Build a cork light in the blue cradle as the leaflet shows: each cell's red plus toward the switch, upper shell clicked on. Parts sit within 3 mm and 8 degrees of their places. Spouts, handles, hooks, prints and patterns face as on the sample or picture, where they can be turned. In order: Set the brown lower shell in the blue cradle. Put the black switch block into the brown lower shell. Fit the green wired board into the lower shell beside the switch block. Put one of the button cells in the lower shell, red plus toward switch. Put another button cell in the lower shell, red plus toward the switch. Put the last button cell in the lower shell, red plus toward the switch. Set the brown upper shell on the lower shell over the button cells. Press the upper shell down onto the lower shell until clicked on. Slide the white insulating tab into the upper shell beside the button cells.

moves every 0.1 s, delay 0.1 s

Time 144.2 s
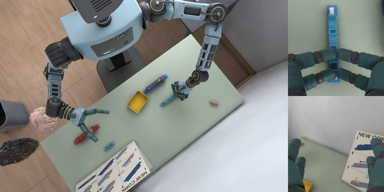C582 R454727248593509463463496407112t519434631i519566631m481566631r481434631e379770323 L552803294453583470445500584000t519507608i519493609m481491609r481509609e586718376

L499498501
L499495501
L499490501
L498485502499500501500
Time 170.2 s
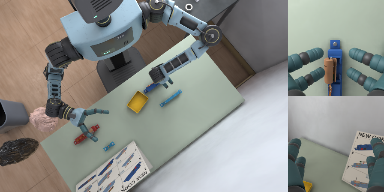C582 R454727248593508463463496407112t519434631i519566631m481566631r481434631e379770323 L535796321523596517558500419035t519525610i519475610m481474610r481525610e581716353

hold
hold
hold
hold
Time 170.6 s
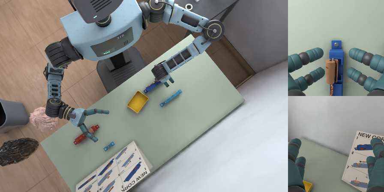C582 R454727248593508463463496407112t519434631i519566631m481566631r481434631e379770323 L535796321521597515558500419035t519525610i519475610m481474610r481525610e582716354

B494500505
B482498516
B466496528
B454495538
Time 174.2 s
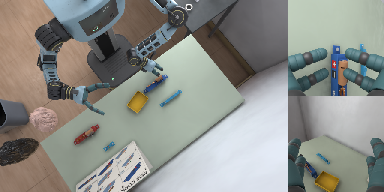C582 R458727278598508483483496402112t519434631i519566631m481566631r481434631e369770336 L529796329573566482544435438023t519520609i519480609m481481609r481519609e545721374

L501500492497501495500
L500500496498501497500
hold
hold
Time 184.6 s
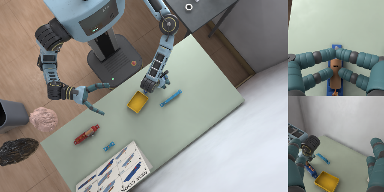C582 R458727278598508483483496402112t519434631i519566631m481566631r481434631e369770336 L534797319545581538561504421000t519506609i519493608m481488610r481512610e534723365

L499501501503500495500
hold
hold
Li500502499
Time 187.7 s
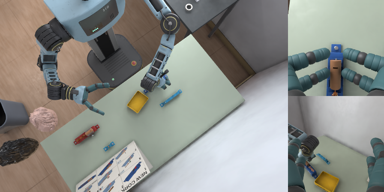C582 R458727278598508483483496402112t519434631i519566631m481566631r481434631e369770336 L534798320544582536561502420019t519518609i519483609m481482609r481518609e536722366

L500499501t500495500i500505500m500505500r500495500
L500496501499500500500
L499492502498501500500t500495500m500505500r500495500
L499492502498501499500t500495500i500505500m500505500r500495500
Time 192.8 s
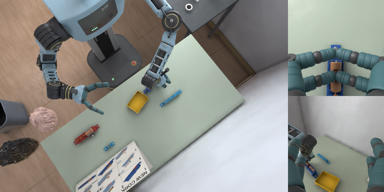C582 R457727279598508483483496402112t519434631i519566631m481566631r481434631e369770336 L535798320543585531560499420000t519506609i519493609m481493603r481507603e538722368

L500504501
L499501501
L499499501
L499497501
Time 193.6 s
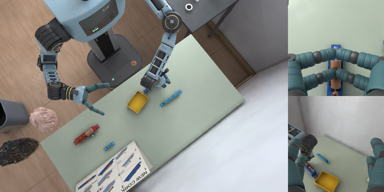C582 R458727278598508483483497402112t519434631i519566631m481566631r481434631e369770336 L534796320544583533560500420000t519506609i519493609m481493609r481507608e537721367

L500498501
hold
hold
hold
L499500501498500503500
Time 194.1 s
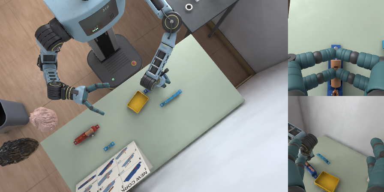C582 R458727278598508483483496402112t519434631i519566631m481566631r481434631e369770336 L534795320545583533560500420000t519506609i519493609m481493609r481507609e537721367

L498501500495500506500
L497502499492500511500
L496503498489500515500
L495503497487500517500
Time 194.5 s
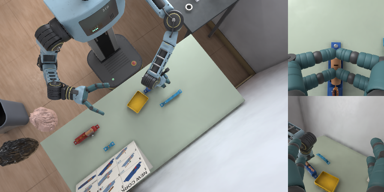C582 R457727278598508483483496401112t519434631i519566631m481566631r481434631e369770336 L533796319537589528560500420000t519506609i519493609m481493609r481507609e542721371

L494503497486500518500
L494503497486500518500
L494503497487500518500
L495503497489500516500
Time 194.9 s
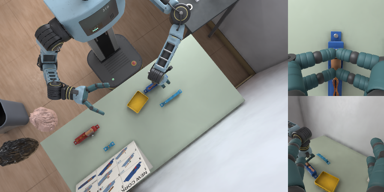C582 R458727278598508483483496401112t519434631i519566631m481566631r481434631e369770336 L531797317517598512560500420000t519506609i519493609m481493609r481507609e549722380

L496502497491500512500
L497503499494500507500
L498504500
L499505501
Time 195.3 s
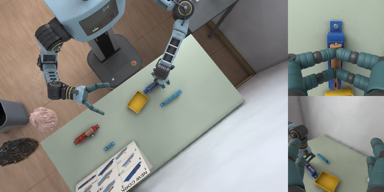C582 R458727278598508483483496401112t519434631i519566631m481566631r481434631e369770336 L529798316504600503560500420000t519506609i519493609m481493609r481507609e551723384

L500504501
L500504501
L500503501
hold
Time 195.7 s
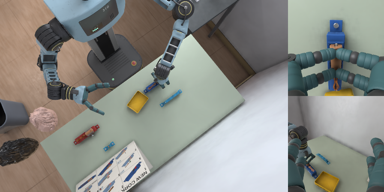C582 R458727278598508483483496402112t519434631i519566631m481566631r481434631e369770336 L529800316503600502560500420000t519506609i519493609m481493609r481507609e551724384

Li500502499
Lt500497497i500505496m500505496r500495496
Lt500491493i500513489m500513489r500487489
Lt500487489i500519482m500518482r500482482
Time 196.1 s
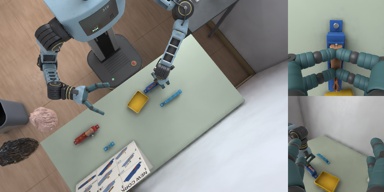C582 R458727278598508483483496402112t519434631i519566631m481566631r481434631e369770336 L529800316503600502560500420000t519506608i519494608m481494608r481506608e551724384

Li500518482m500518482r500482482
Li500518483m500517483r500483483
hold
L499500501t500488490i500518483m500517484r500482484
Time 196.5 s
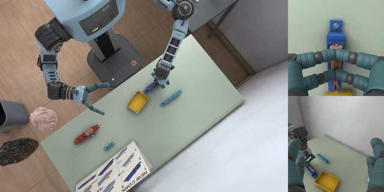C582 R458727278598508483483496402112t519434631i519566631m481566631r481434631e369770336 L529800316503600502560500420000t519505607i519495607m481495607r481505607e551724384

hold
hold
L500500500499500501500m500518483
Lr500483483
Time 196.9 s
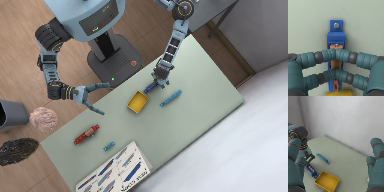C582 R458727278598508483483496402112t519434631i519566631m481566631r481434631e369770336 L529800316503600502560500420000t519505607i519495607m481495607r481504607e551724384

L500502500
L500504501
L500506501
L500508501
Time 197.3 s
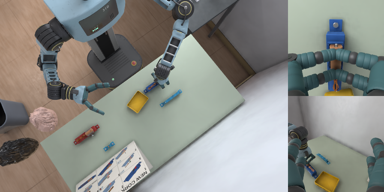C582 R458727278598508483483496402112t519434631i519566631m481566631r481434631e369770336 L529801316502600501560500420000t519505607i519495607m481495607r481504607e551724385

L500510501
L500511501
hold
hold
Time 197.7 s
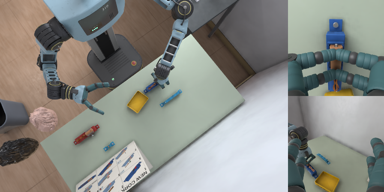C582 R457727279598508483483496402112t519434631i519566631m481566631r481434631e369770336 L529801316502600501560499420000t519504607i519495607m481495607r481504607e551725384

L500512501
L501513501
L501515501500500501500
L501516502m500517484
L501516502
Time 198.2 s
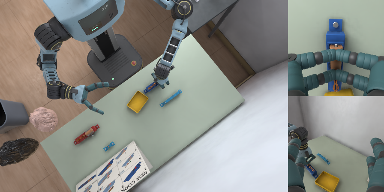C582 R457727279598508483483496402112t519434631i519566631m481566631r481434631e369770336 L529801315502600500560499420000t519504606i519495606m481496606r481505606e551725385

L501517502501500501500i500518485m500517485r500483485
hold
hold
hold
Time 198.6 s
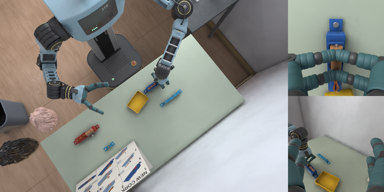C582 R457727279598508483483496402112t519434631i519566631m481566631r481434631e369770336 L529801316501600500560499420000t519504605i519495605m481495606r481505605e551725385

L501515501
L501513501
L501510501501500500500
L500506500
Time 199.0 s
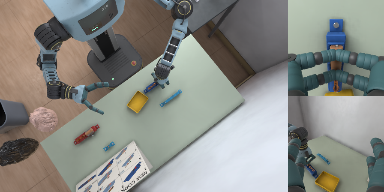C582 R457727279598508483483496402112t519434631i519566631m481566631r481434631e369770336 L529801316501600500560499420000t519504605i519495605m481495606r481505606e551725385

L500503500501500500500
L500500500501500500500
L500497501
L499495501
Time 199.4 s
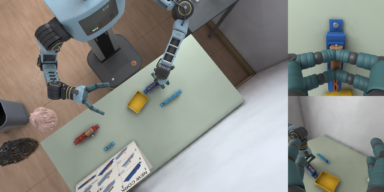C582 R458727278598508483483496402112t519434631i519566631m481566631r481434631e369770336 L529801316502600501560500420000t519504606i519495607m481495607r481505606e551725385

L499494501
L499493501500500499500i500518482
Li500518482m500517483r500482483
L500497501
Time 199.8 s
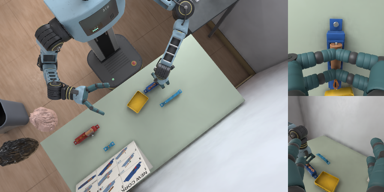C582 R458727278598508483483496402112t519434631i519566631m481566631r481434631e369770336 L529799316502600501560500420000t519505607i519495608m481495607r481505607e551724385

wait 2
Lt500489491i500516484m500516485r500484485
Lt500493494i500512489m500512490r500488490
L500497501t500496496i500508492m500507493r500493493
L500493501t500499499i500503497m500502497r500497497e501494499
L501488502500501499500t500502501i500498500m500498500r500502500
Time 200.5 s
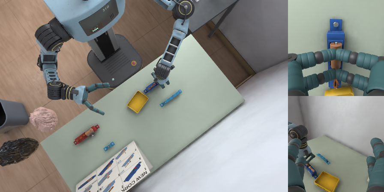C582 R458727278598508483483496402112t519434631i519566631m481566631r481434631e369770336 L529798316502600502560500420000t519505607i519495607m481495607r481505607e552723385

L502483504500504499500m500498500r500502500
L505478509500509497500
L510475513500515495500
L514474519501522492500t500495496i500508494m500507494r500493494
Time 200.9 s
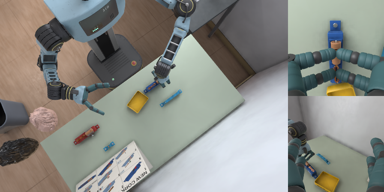C582 R458727278598508483483496401112t519434631i519566631m481566631r481434631e369770336 L530793317504600501556499417000t519507608i519493608m481492608r481507608e553720386

L517474523502527491500t500491491i500514486m500515487r500486487
L519476526505530490500t500489489i500517482m500517483r500483483
L520479526506532490500t500493493i500512488m500512489r500488489
L519485527506532490500t500497497i500507494m500507494r500493494
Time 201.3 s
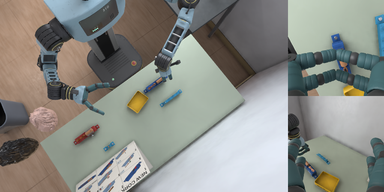C582 R458727278598508483483496401112t519434631i519566631m481566631r481434631e369770336 L535784324515599500528496404000t519505605i519495605m481495605r481505605e557714393

L519490527503533490500t500500499i500502498m500502498r500497498
L518494527501533490500t500503502i500497501m500498501r500502501
L517497527499533490500t500504502i500495502m500496502r500504502
L516498527498533490500i500496502
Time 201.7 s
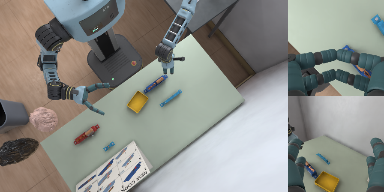C582 R458727278598508483483496401112t519434631i519566631m481566631r481434631e369770336 L543779333527596496487499401000t519507606i519494606m481494606r481506606e560710403

L516498527497533490500t500498499i500502499m500501498r500499498e504495550
L515498527495533490500t500501502i500499503m500499502r500501502
L515498527494533491500t500500502i500500502
L518498523493533492500t500499502i500500503m500500503r500500503
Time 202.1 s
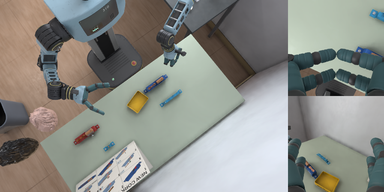C582 R458727278598508483483496401112t519434631i519566631m481566631r481434631e369770336 L549779342533592479448499415000t519508607i519493607m481492607r481508606e562708420

L523498520493533492500i500502501m500501501r500499501
L525498520492533493500t500497500m500503500r500497500
L523499524491533494500t500497497i500506495m500506495r500495495
L517498530491532495500t500492492i500513487m500513488r500487488
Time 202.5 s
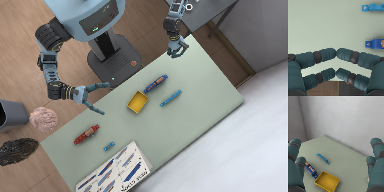C582 R458727278598508483483496401112t519434631i519566631m481566631r481434631e369770336 L556778349528586458418499443000t519508609i519493609m481492609r481508609e557711444

L509498534491530496500t500490491i500515485m500515486r500485486
L502498532491526497500t500494495i500509492m500509493r500491493
L497498526493521497500t500498499i500504497m500504497r500496497e468505533
L496498517495514498500t500502501i500499501m500498501r500501501
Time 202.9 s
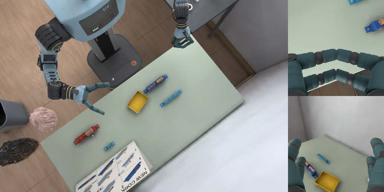C582 R458727279598508483483496401112t519434631i519566631m481566631r481434631e369770336 L560777361511579439402499480000t519506606i519495606m481495606r481505606e541713468

L497498509t500503501i500497501m500497501r500503501
L498500504499503500500
Li500499500
Lt500495496i500508494m500507494r500493494
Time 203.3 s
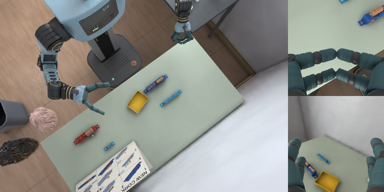C582 R458727278598508483483496402112t519434631i519566631m481566631r481434631e369770336 L559777364507576436401500489000t519508608i519493608m481492608r481508608e538714471

Lt500490492i500515487m500515487r500485487
L499499500t500499502i500500502m500501502r500499502
hold
Lt500503502i500496502m500496502r500504502
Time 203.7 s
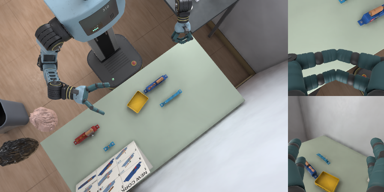C582 R458727278598509483483496402112t519434631i519566631m481566631r481434631e369770336 L559777364507576436401499489000t519507608i519495607m481494607r481506607e538714471

L499499500i500499499m500499499r500501499
Lt500499497i500504496m500503496r500497496
L498499500t500492493i500512490m500512490r500488490
Lt500488489i500518483m500517483r500483483
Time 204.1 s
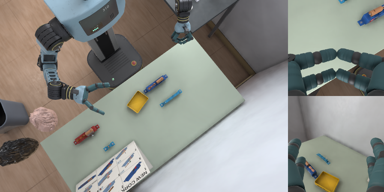C582 R458727278598509483483496402112t519434631i519566631m481566631r481434631e369770336 L559777364507577436401499489000t519508607i519494607m481493607r481507607e538714471

Lt500500503i500499503m500500503r500501503
Li500497504m500498503
Lm500498503r500502503
R500500500t500512500i500488500m500488500r500512500 Lt500502500i500498500m500498500r500502500
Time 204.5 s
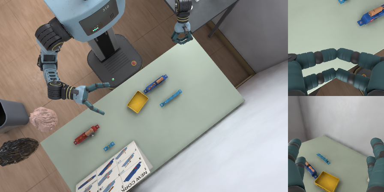C582 R458727278598509483483496402112t519434631i519566631m481566631r481434631e369770336 L559777364507577436401499489000t519508610i519494609m481493609r481507609e538714471

R501502499500501501500 Lt500499497i500504496m500503496r500497496
R507506497501503503500t500511500i500489500m500489500r500511500 Lt500494492i500512489m500511489r500489489
R514512494501505506500t500510499i500490499m500490499r500510499 Lt500489488i500517482m500517482r500483482
R524520492502508510500t500511500i500490500m500490500r500510500 Lt500491491i500514486m500514486r500486486
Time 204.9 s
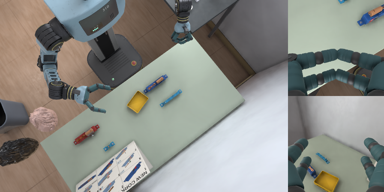C582 R460729277597512480480497402088t519448631i519553632m481553632r481447632e369770334 L559777364507577436401499489000t519507606i519497605m481495605r481505605e538714471

R533527493504511514500t500511500i500489500m500489500r500511500e508498478 Lt500495495i500508492m500509492r500491492
R540532497505513516500t500512500i500489500m500489500r500511500e518502476 Lt500498498i500504497m500504496r500496496
R542535502506515517500t500511500i500489500m500489500r500511500e530506478 Lt500501501i500499501m500500499r500501500
R543535504507515517500t500512500i500489500m500489500r500511500e541509480 Lt500504502i500495503m500495502r500505502
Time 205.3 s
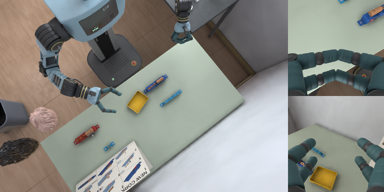C582 R474740275590530468467497406061t519463631i519540631m481540631r481460631e374770327 L559777364507577436401500489000t519508606i519496605m481494605r481506605e538714470

R545535503507515517500t500512500i500489500m500489500r500511500e551510482 Lt500504502r500505502
R548535502508515517500t500512500i500488500m500488500r500512500e556506479
R552534504509514516500t500513500i500488500m500488500r500512500e540483448 Lt500495497i500506495m500507495r500494495
R552534504510514515500t500512500i500487500m500487500r500513500e529459422 Lt500489492i500514488m500515488r500485488
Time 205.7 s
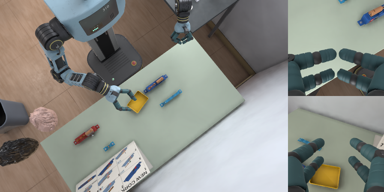C582 R491754276575551457451498413034t519477631i519527632m481527632r481473632e392772317 L559777364507577436401499489001t519511607i519493607m481491606r481509606e538714470

R548536500510515515500t500506500i500487500m500487500r500513500e534450423 L499499500t500487490i500517484m500518484r500482484
R546538497511515515500t500504500i500494500m500494500r500506500e550459449 Lt500491493i500512489m500512489r500487489
R549537499511515514500i500498499m500498499r500502499e563471475 Lt500495496i500507494m500508494r500492494
R553535503512514513500t500507498i500492497m500492497r500508497e569474490 Lt500498499i500503498m500504498r500496498
